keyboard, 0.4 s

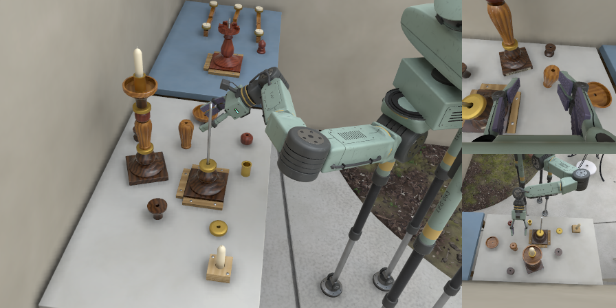R -17 821 1080, -76 65 10, 9 -5 99, 70. Camera 978, 5 66 75, 100 -7 0

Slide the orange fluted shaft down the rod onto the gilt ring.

> a30 f13 w30 k2 e12 j1
